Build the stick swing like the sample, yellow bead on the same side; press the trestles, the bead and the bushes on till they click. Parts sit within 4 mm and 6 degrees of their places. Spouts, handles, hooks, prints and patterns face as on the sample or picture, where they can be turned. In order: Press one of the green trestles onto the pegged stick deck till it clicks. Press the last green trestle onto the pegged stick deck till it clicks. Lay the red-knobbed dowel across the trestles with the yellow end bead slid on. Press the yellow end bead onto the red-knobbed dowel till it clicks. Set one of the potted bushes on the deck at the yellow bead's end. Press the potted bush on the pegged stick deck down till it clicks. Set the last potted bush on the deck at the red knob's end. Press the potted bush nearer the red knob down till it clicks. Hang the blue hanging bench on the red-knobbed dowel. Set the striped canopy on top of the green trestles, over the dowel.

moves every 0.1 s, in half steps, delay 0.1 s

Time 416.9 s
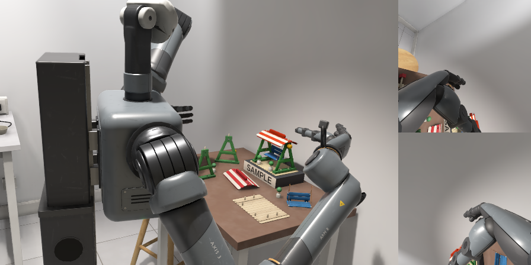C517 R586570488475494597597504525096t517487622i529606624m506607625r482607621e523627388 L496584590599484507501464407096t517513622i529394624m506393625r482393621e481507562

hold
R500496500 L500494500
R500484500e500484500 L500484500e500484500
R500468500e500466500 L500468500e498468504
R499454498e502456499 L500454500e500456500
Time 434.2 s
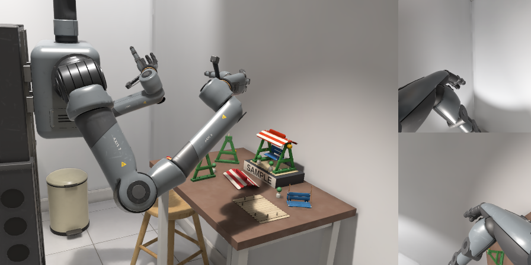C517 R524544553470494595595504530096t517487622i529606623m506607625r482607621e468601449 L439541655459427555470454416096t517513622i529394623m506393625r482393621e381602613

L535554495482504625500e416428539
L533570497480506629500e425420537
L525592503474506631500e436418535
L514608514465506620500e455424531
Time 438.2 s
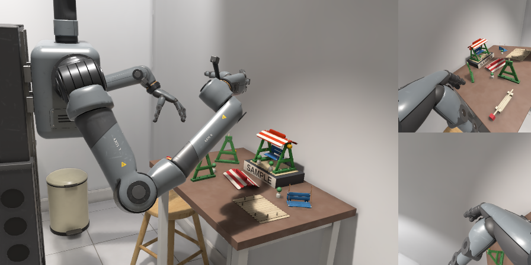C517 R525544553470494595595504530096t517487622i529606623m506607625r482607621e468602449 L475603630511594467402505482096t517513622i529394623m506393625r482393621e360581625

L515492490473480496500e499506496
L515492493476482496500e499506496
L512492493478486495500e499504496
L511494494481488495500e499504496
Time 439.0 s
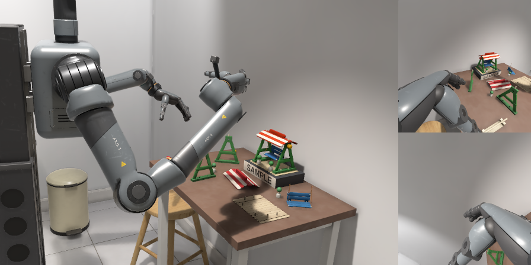C517 R524544553470494595595504530096t517487622i529606623m506607625r482607621e468601449 L481599627525578443408501460096t517513622i529394623m506393625r482393621e360583624

L502498499496496498500
hold
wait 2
R499498498501500502500
R498494494506498508500
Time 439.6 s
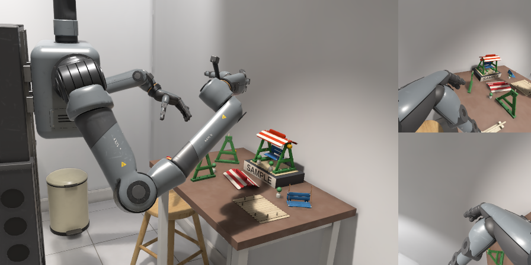C517 R524544553470494595595504530096t517487622i529606623m506607625r482607621e468601449 L481599626527576442409500458096t517513622i529394623m506393625r482393621e360584623

R495488491511496514500e495500494 L500500500
R494482487516496520500e494498487
R494478479521494527500e490500485
R494474474526492533500e488502484
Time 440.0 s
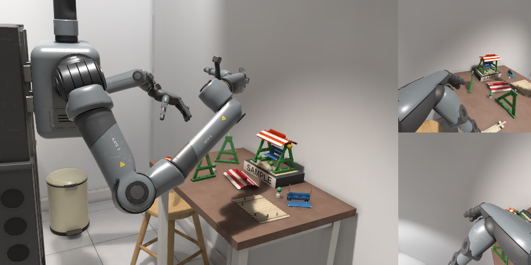C517 R524541551469484594594511533096t517487622i529606623m506607625r482607621e467601447 L481599627527576442409500458096t517513622i529394623m506393625r482393621e360584623

R495470468531492542500e483502482
R499468463534490549500e481502479
R504466456539488556500e480500478
R509468450544486562500e477500477
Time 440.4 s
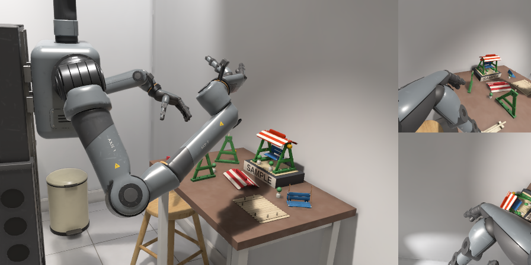C517 R523534544473455585585530543096t517487622i529606623m506607625r482607621e463602443 L481599627527576442409500458096t517513622i529394623m506393625r482393621e360584623

R516474443546482568500e474500474
R524480437548480577500e473498473
R533490433550480583500e470496472
R542502431554480587500e466496471
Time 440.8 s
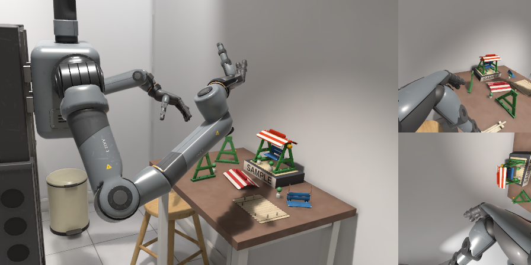C517 R527527531497421562557549566096t517487622i529606623m506607625r482607621e458601437 L481599627527576442409500458096t517513622i529394623m506393625r482393621e360584623

R549518433558478595500e466494471
R551536436560476601500e466492471
R552554440561476605500e465490469
R549572449562476607500e465488469
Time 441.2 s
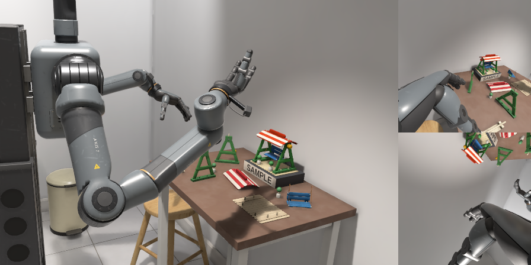C517 R539530515549418531509540591096t517487622i529606623m506607625r482607621e451599430 L481599627527576442409500458096t517513622i529394623m506393625r482393621e360584623

R542592456564478613500
R529610466565480617500
R515610478569478616500
R509578493586472608500
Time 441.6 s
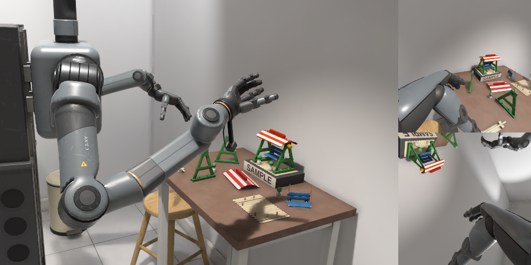C517 R550551505595473516480487597096t517487622i529606623m506607625r482607621e444596423 L481599626527576442409500458096t517513622i529394623m506393625r482393621e360584623

R507538505603470600500
R503514513612468595500
R498502514614466591500
R497498510612464590500
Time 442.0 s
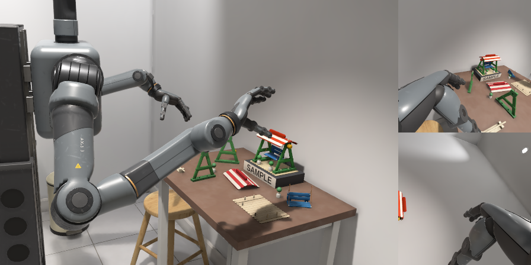C517 R551565506587528541500417556096t517487622i529606623m506607625r482607621e441598425 L481599626527577442409500458096t517513622i529394623m506393625r482393621e360584623

R501502502605464590500
R503504495598464591500
R504510492580466585500
R501540482533478571500e493492485
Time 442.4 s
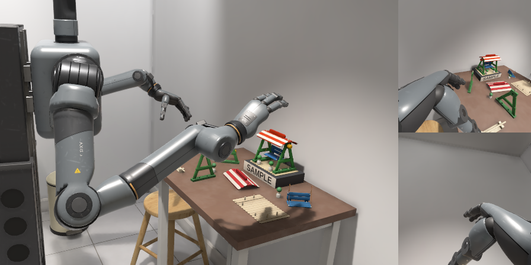C517 R550565508548525584557418492096t517487622i529606623m506607625r482607621e439603431 L481599626527577442409500458096t517513622i529394623m506393625r482393621e360584623

R495572468484486554500e490478465
R486582460464488544500e489468455
R476574457460486540500e493462452
R471566457462488536500e494462457
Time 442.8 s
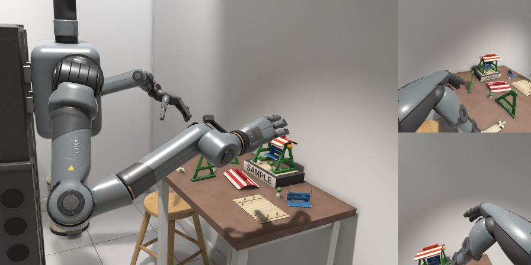C517 R548578503524539589587452498096t517487622i529606623m506607625r482607621e438598424 L481599627527576442409500458096t517513622i529394623m506393625r482393621e360584623

R468556459465488533500e496464460
R466548461468488531500e498466466
R466538463473490527500e498468471
R468530467476492524500e500470474
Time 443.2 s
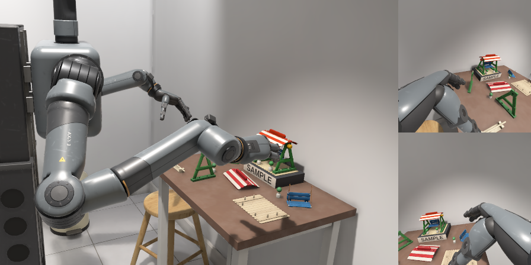C517 R541592493503564577596477516096t517487622i529606623m506607625r482607621e436591416 L481599627527576442409500458096t517513622i529394623m506393625r482393621e360584623

R472524471481492521500e502474480
R477518477482492517500e503480485
R481512482487494513500
R486508488492496509500
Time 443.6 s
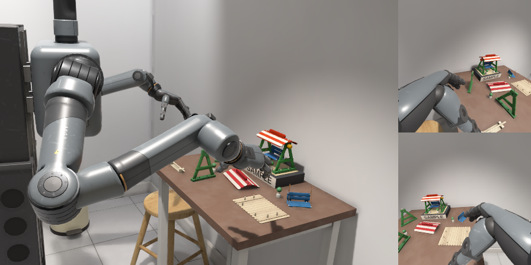C517 R534597486488574566597495523096t517487622i529606623m506607625r482607621e436586411 L481599626527577442409500458096t517513622i529394623m506393625r482393621e360584623

R492504493494498505500
R498500497
hold
hold
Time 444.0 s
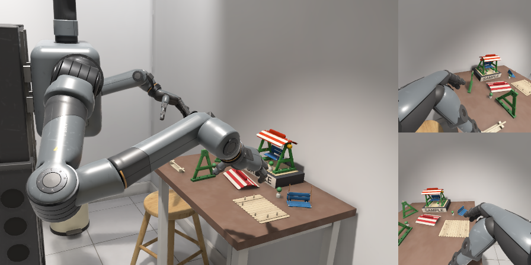C517 R532599484484577562597500525096t517487622i529606623m506607625r482607621e436584410 L481599626527577442409500458096t517513622i529394623m506393625r482393621e360584623

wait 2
Rr501492501
Rr503463497
Rr505438472
Rr504448451
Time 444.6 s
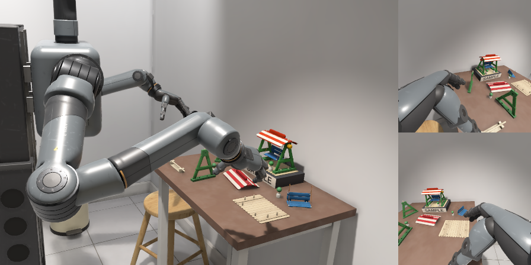C517 R532599484484577562597500525096t517487622i529606623m506607625r484580621e436584410 L481599626527577442409500458096t517513622i529394623m506393625r482393621e360584623

Rr501475456
Rr500495477
hold
Rr500500495
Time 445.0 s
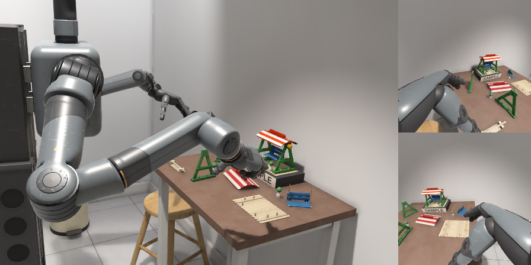C517 R532599484484577562597500525096t517487622i529606623m506607625r487540571e436584410 L481599626527577442409500458096t517513622i529394623m506393625r482393621e360584623

R496500508499498498500t500505501i499495501m500494500
R493502523496494498500t500511502i499489501m500489500
R491500537490486497500t500514502i499488501m500488500r500500499
R491500546485478494500t500511501i499488500m500488500
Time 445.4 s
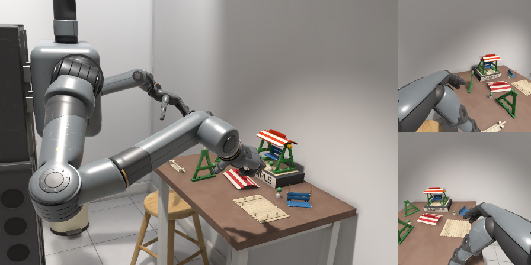C517 R531599487482578560596500528088t517494623i528597625m506599625r487540567e437583410 L481599626527577442409500458096t517513622i529394623m506393625r482393621e360584623

R489500550481472492500i499489500m500488500
R487502548480470491500i499489500m500488500
R487500548481468489500t500503498i499489500m500488500
R486500550483468488500t500508499i499488500m500488500
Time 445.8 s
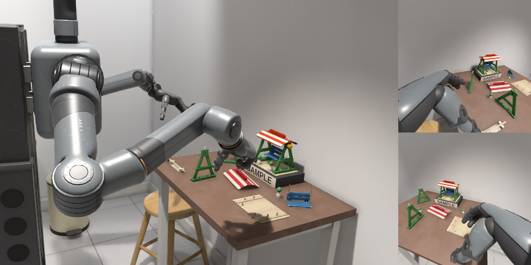C517 R528599497477587543588500548064t517503624i527583625m506583625r487540567e448580410 L481599627527577442409500458096t517513622i529394623m506393625r482393621e360584623

R486500550483470488500t500510500i499488500m500488500
R486500550484470487500t500512500i499494500m500490500
R487500551485470484500t500511500i499494500m500495500
R486502550485470484500t500511500m500497500
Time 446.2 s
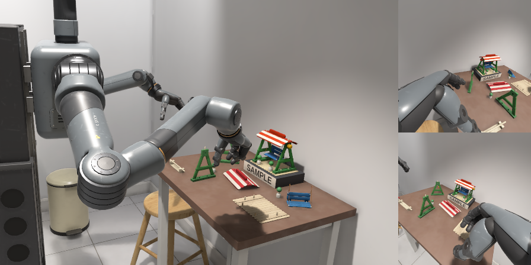C517 R525600508477594527574499567038t517515624i526570625m506569625r487540567e459577412 L481599626527577442409500458096t517513622i529394623m506393625r482393621e360584623

R483502549486470483500t500499500i500498500
R483500549488470482500t500508498i500494498m500494498r500500498
R485500548488470482500t500502500i500500499m500499500r500500499
R485502548491470482500t500505500i500501500r500500501
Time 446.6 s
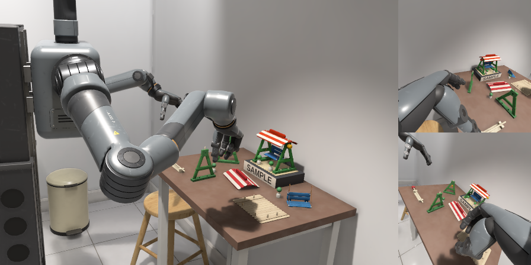C517 R522600518486598512557498582025t517523623i525565624m506565624r487540566e469575417 L481599626527577442409500458096t517513622i529394623m506393625r482393621e360584623

R486502550492470481500t500501500i500501500m500501500r500500501
R483502549491470479500t501512497i500494499m500495498r500500498
R483502549491468479500t500501500i500501500m500501500r500501500
R483502547494468479500t500504500i500500501m500499500r500500499
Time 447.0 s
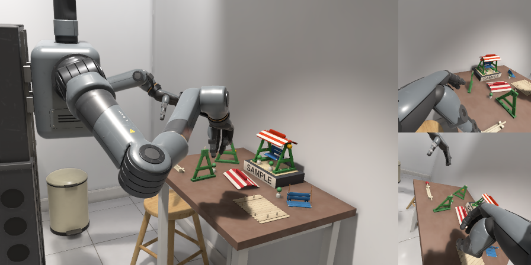C517 R519601528499600502536498593017t518530622i525563624m506564623r487540565e477576423 L481599626527577442409500458096t517513622i529394623m506393625r482393621e360584623

R483502547497470480500t499496501i500504501m500503501r500500501
R483504547498470478500t499497501
R483504547498470478500
R483504547498470478500
